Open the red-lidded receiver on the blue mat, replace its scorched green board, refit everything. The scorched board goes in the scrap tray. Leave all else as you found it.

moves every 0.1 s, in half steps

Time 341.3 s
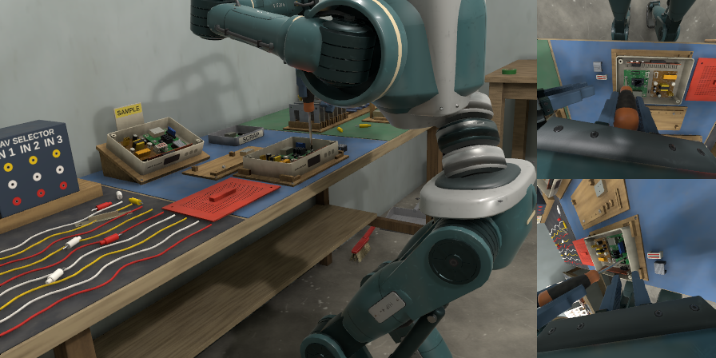C518 R532569591459575448546566559020e630522626 L520556574500600501417501445029e472504516

L497504499502618499500
L496504501502618499500
L496504501502618499500
L496504501502610499500
L498504501502570499500
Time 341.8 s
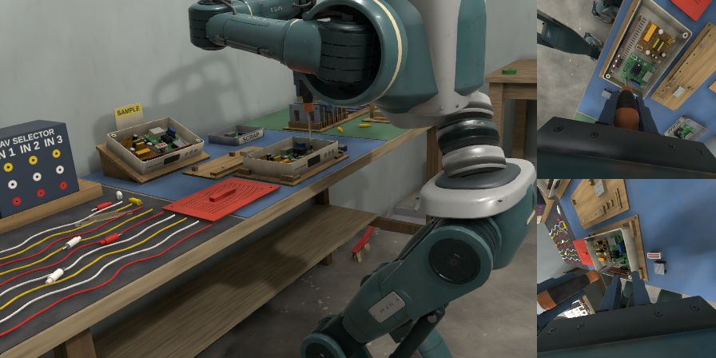C518 R532569591459575448546566559020e630522626 L519556574501600501409500542029e471508516

L498504501500526500500
hold
hold
L500494500499482498500
L500486500499458498500
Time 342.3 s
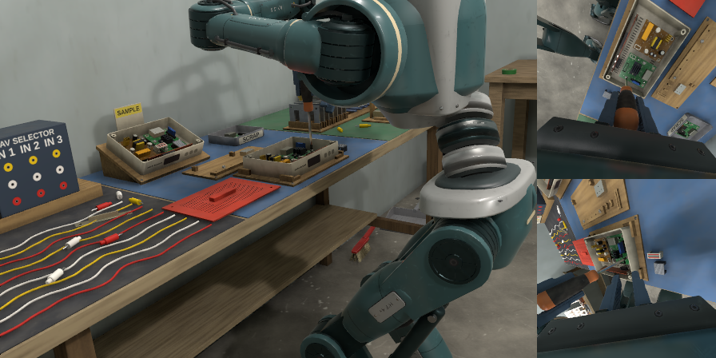C518 R532569591459575448546566559020e630522626 L519555574501600501407501537029e471508516

L502488499500426500500e502478496
L502494499498398501500e505472497
L504498499498386501500
L504500502498382501500
L503500501498382501500
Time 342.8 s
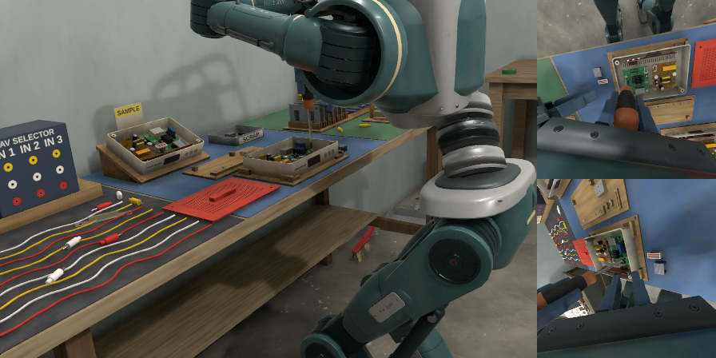C518 R532569591459575448546566559020e630522626 L520554574500600501418500443029e472503515

L504500502500382500500
L502500503500382500500
L502498503497382499500
L499500503497382499500e512474499
L501500504498382501500
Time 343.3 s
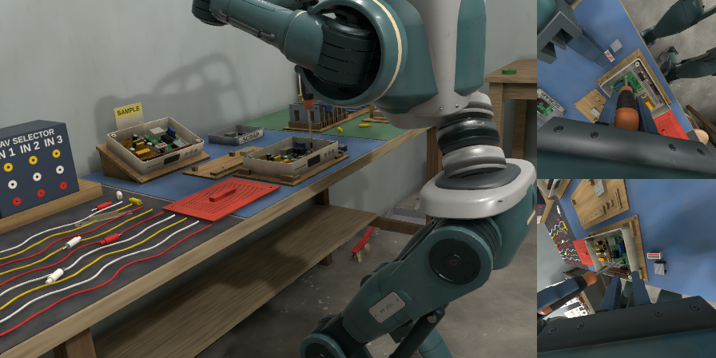C518 R532569591459575448546566559020e630522626 L520554575500600500516500401029e475497515

L499500503498382501500
L499500503498382501500
L498498504498382501500
L497498502498382501500
L496500501498384501500e514466493
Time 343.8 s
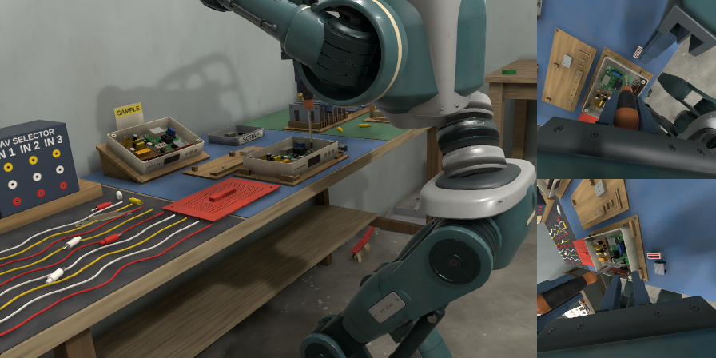C518 R532569591459575448546566559020e630522626 L520554576500600499596500472029e478490515

L496500501498384501500
L498498501498382501500
L497500499498382501500
L496500498498382501500
L496502498498388501500
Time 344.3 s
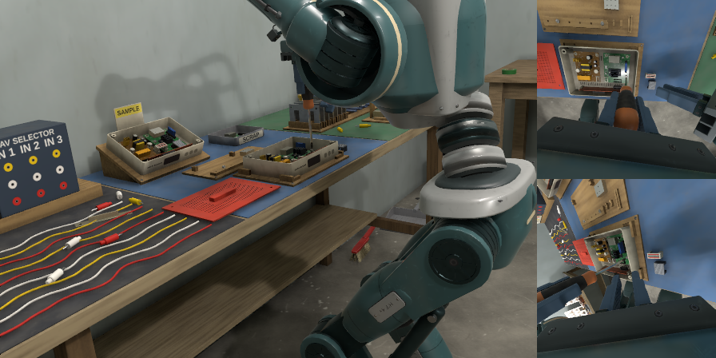C518 R532569591459575448546566559020e630522626 L519554575501600500568499574029e482482513

L499510498498414501500
L500516500500450500500
L500510500500520500500
L501506502500584500500e486522507
L504506502502612499500
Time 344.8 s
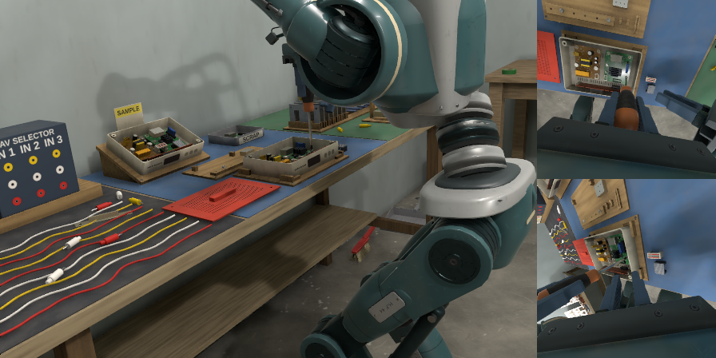C518 R532569591459575448546566559020e630522626 L519556576500600499574500567029e483481513

L503504501502616499500
L503504501501618497500
L503504501501618497500
L504504499502618499500
L503504498502618499500
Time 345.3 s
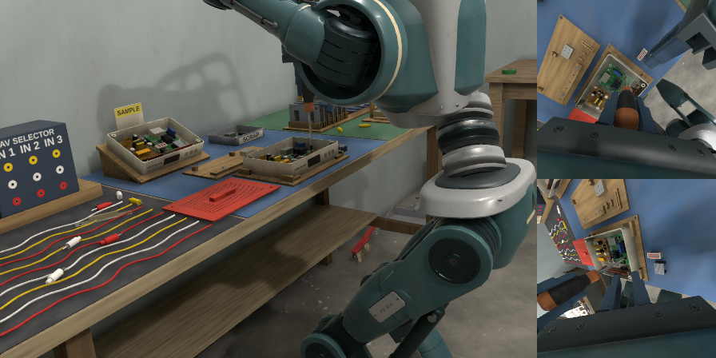C518 R532569591459575448546566559020e630522626 L520556576499600500594501465029e479490515

L502504499501618497500e487528502
L501504497501618497500
L502504496502618499500
L502504496502618499500
L499504496501618497500
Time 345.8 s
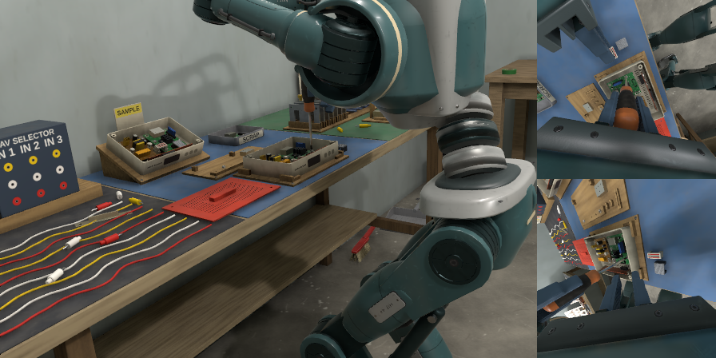C518 R532569591459575448546566559020e630522626 L521556575499600501512501401029e475496516

L498504497501620497500e487524499
L498504497501620497500
L498504497502618499500
L498504497502618499500
L496504498502618499500
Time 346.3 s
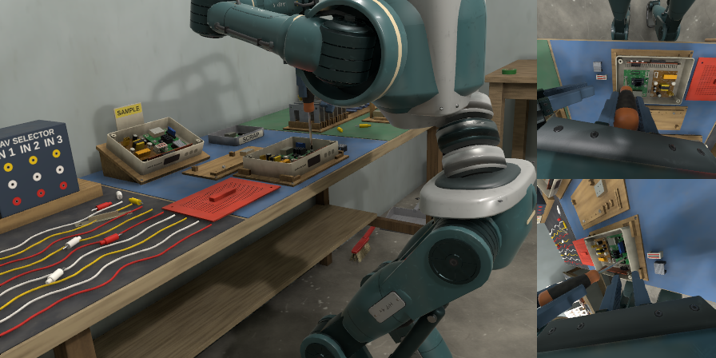C518 R532569591459575448546566559020e630522626 L520556574500600502417501445029e473503515

L497504499501618497500
L497504499502618499500
L497504499502618499500e496516501
L496504501501610497500
L498504501499570498500
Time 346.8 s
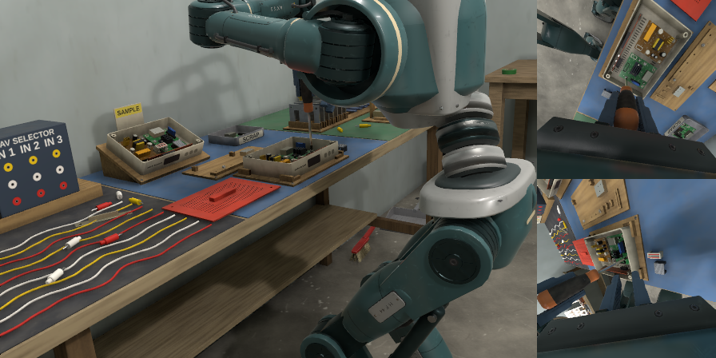C518 R532569591459575448546566559020e630522626 L519556574501600501409501543029e471507515

L500504500
L500504500500506500500
hold
L500502500499498498500
L500494500499482498500
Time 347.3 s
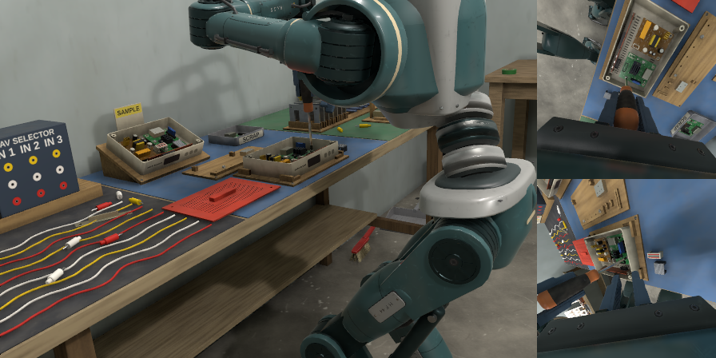C518 R532569591459575448546566559020e630522626 L519556574501600501410501544029e471508516

L502486499500460500500
L502486499500426500500
L502496499498398501500
L503500501497386499500
L506498501499382498500e506476498
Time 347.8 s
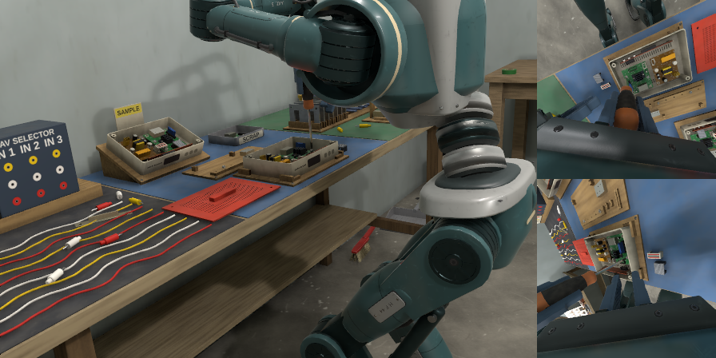C518 R532569591459575448546566559020e630522626 L520554574501600501404501473029e472504515

L503500501498382501500
L502500503498382501500
L502500503498382501500
L502498503498382501500
L499500503498382501500e511474498
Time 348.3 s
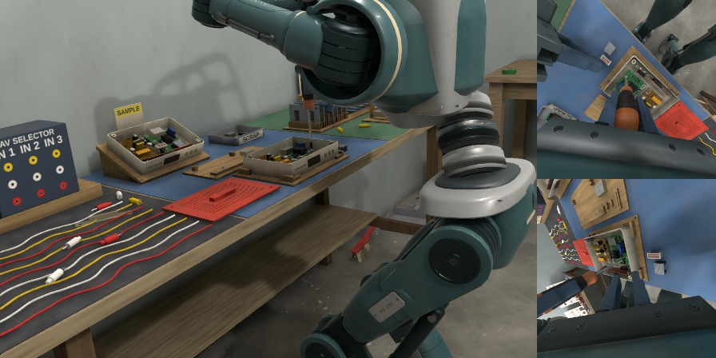C518 R532569591459575448546566559020e630522626 L520554575499600500494500400029e474498515

L501500504500382500500
L499500503500382500500
L499500503498382501500e513472498
L499498503497384499500
L497498502498384501500
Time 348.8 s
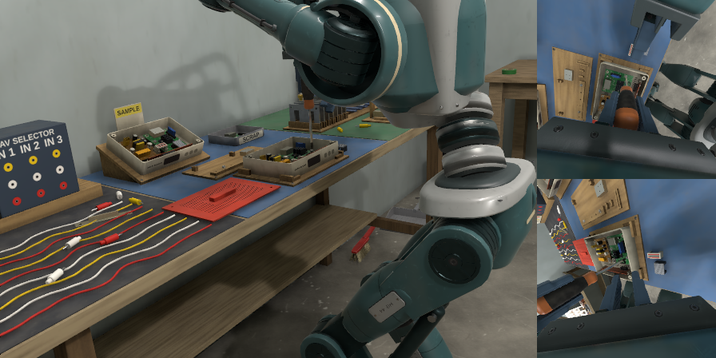C518 R532569591459575448546566559020e630522626 L520554576500600499587500450029e478491515

L496500501498382501500
L496500501498382501500e517468493
L497500502498382501500
L497498499498382501500
L498498497498382501500
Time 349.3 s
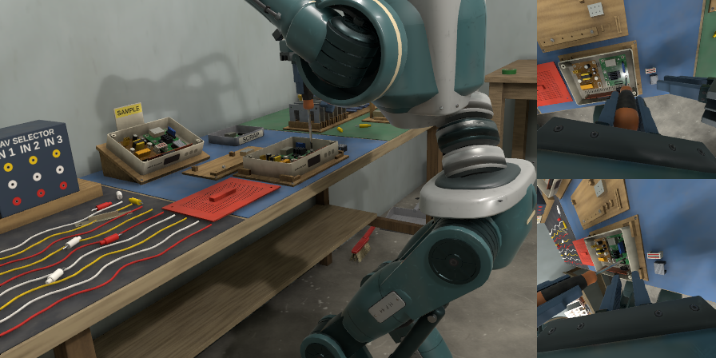C518 R532569591459575448546566559020e630522626 L519554576501600499582500557029e482483513

L498502497498388501500e523466492
L499510498498414501500
L500516500500452500500
L500512500500520500500
L501504502502582499500
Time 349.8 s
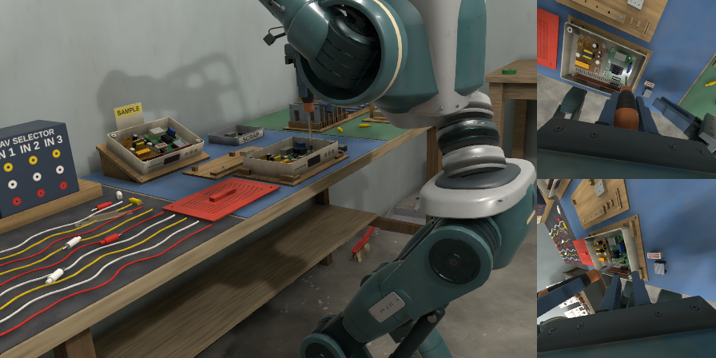C518 R532569591459575448546566559020e630522626 L519556575501600500558500581029e485478513

L501504502501612497500
L504504502501618497500
L503504501502618499500
L504504499502618499500e484528506
L502504499501618497500
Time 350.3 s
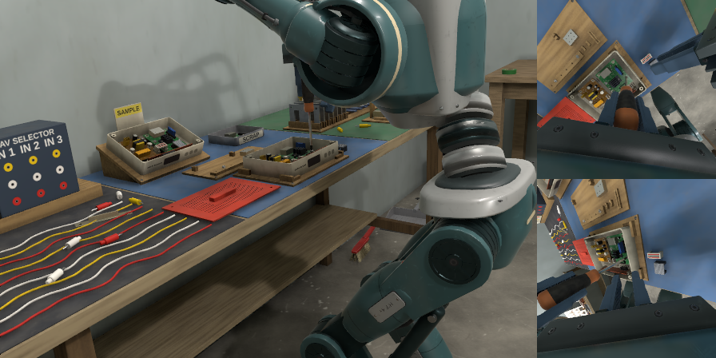C518 R532569591459575448546566559020e630522626 L520556576500600499600500497029e480487515

L502504499501618497500
L503504498502618499500
L502504496502618499500
L501504497501618497500
L501504497501618497500e487522499
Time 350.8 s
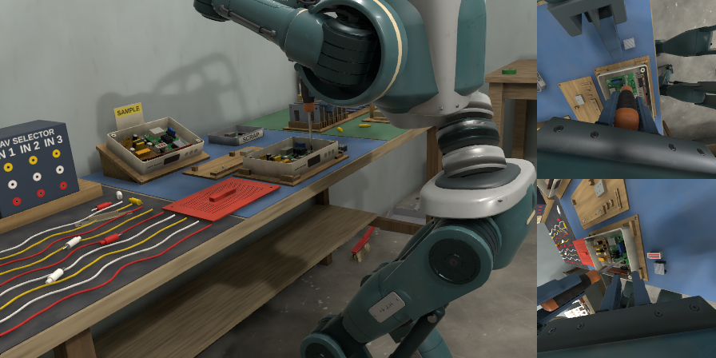C518 R532569591459575448546566559020e630522626 L520556575499600500533500406029e476495516

L499504496502618499500
L499504496502618499500
L498504497501618497500
L498504497501618497500
L498504497502620499500
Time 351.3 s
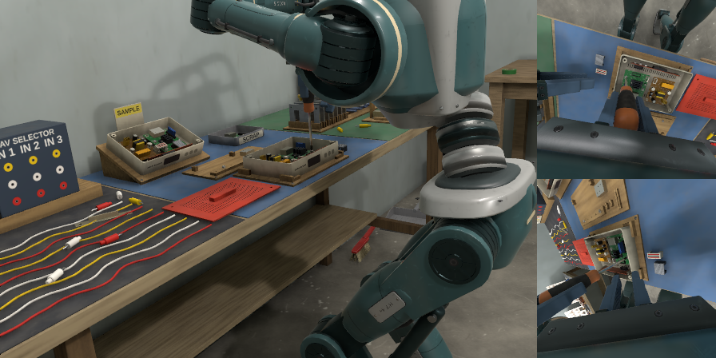C518 R532569591459575448546566559020e630522626 L520556574499600501431501428029e473501515

L497504499502620499500
L497504499501618497500
L496504501501618497500e494516499
L496504501501618497500
L497504499502610499500
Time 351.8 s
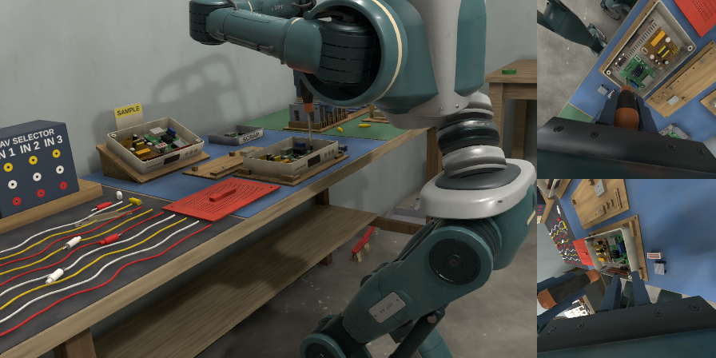C518 R532569591459575448546566559020e630522626 L519556574501600501404501528029e471506515

L500504500502570499500
L500504500
hold
hold
L500494500499482498500
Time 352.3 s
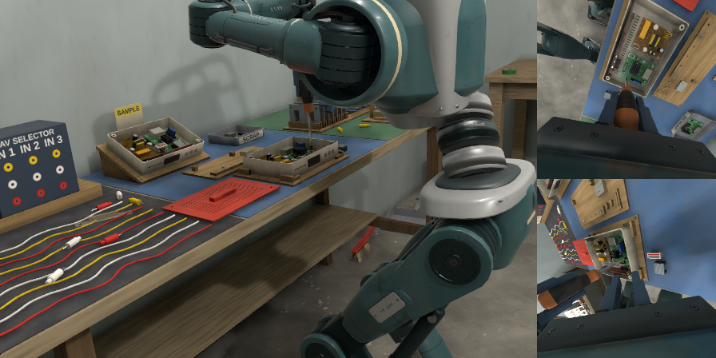C518 R532569591459575448546566559020e630522626 L519556574501600501411500547029e471507515

L502486499499458498500
L502488499500426500500
L502494499498398501500
L503498501497386499500
L504500502498382501500
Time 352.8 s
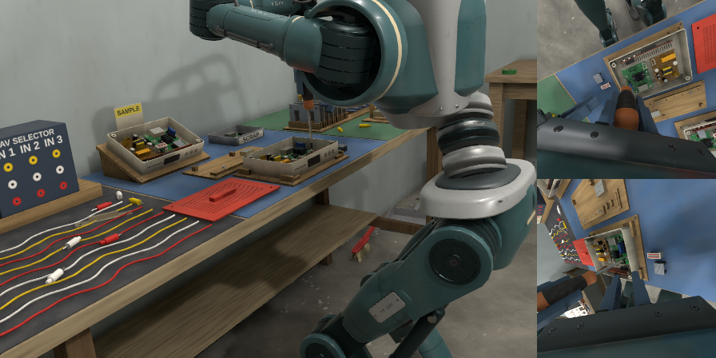C518 R532569591459575448546566559020e630522626 L520554574501600501407501463029e472504515

L504500502498382501500e509472499
L504500502498382501500
L502500503500382500500
L499500503500382500500
L499498503497382499500
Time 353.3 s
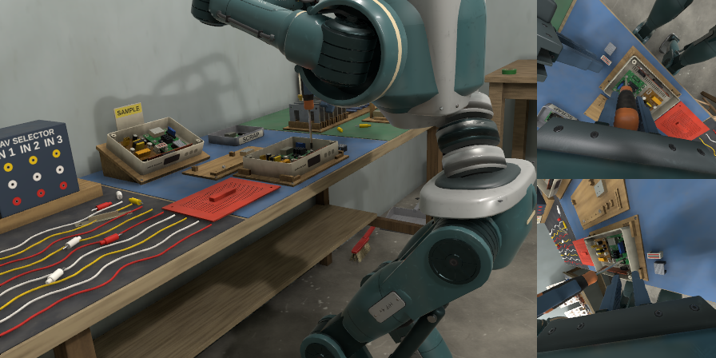C518 R532569591459575448546566559020e630522626 L520555575500600501494501400029e474497515

L499500503497382499500e514472500
L501500504498384501500
L499498503498384501500
L498498501498382501500
L497500502498382501500
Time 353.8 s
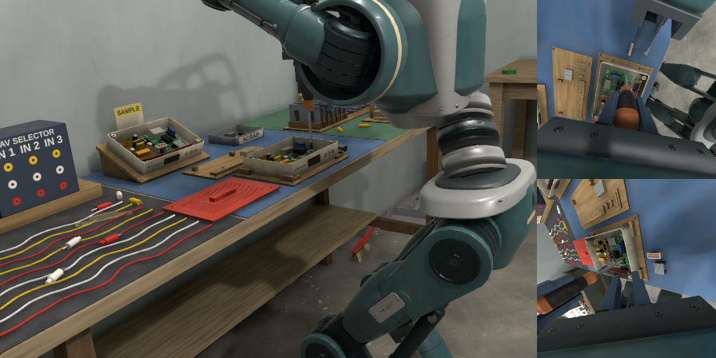C518 R532569591459575448546566559020e630522626 L520554575500600499587500451029e478490515

L497500502498382501500
L498500501498382501500e518466495
L497500499498382501500
L497500499498382501500
L496500498498382501500
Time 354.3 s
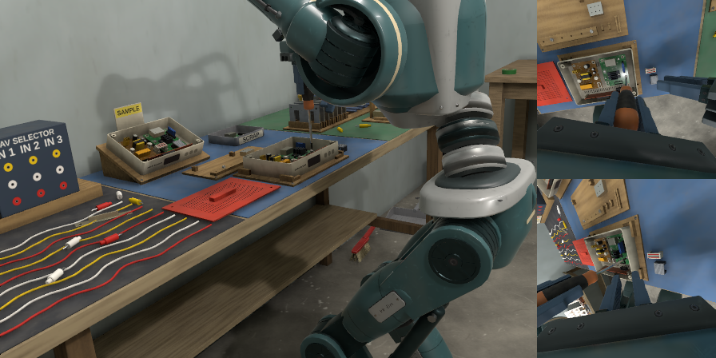C518 R532569591459575448546566559020e630522626 L519555576501600499582500557029e483482513

L496500498498388501500e525466491
L499508498498414501500
L500516500500452500500
L500512500500520500500
L503506501502582499500
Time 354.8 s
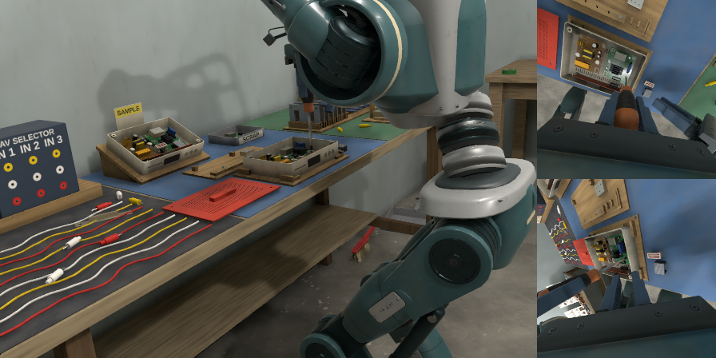C518 R532569591459575448546566559020e630522626 L519556575501600500558500581029e486478513

L503506501502612499500
L503506501501618497500
L503504501501618497500
L503504501502618499500e483530507
L503504501502618499500
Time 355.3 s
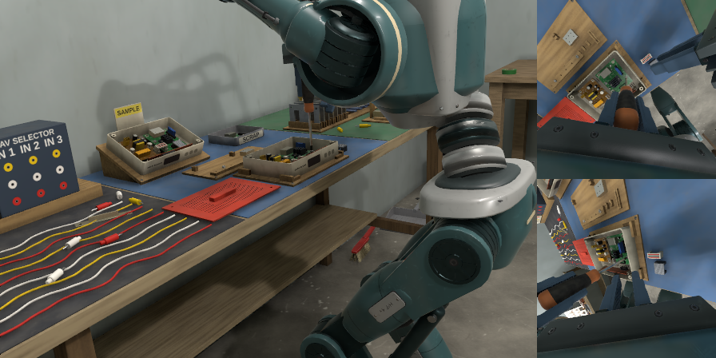C518 R532569591459575448546566559020e630522626 L520556576500600499599500486029e480486514

L502504499502618499500
L502504499501618497500
L502504499502618499500
L502504496502618499500e486526500
L501504497502618499500
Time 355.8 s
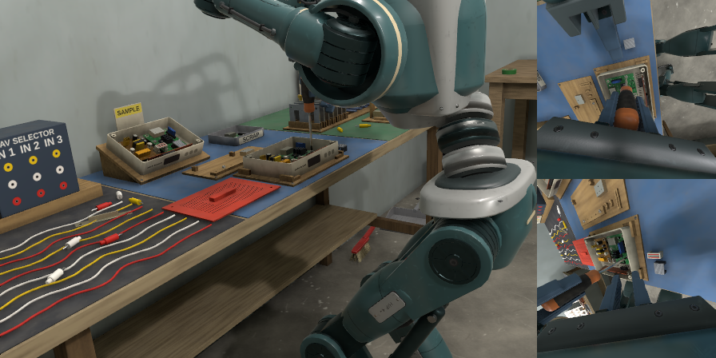C518 R532569591459575448546566559020e630522626 L520556575499600500533501406029e477494515

L501504497501620497500
L498504497501618497500
L498504497501618497500e486524497
L498504497501618497500
L498504497502618499500
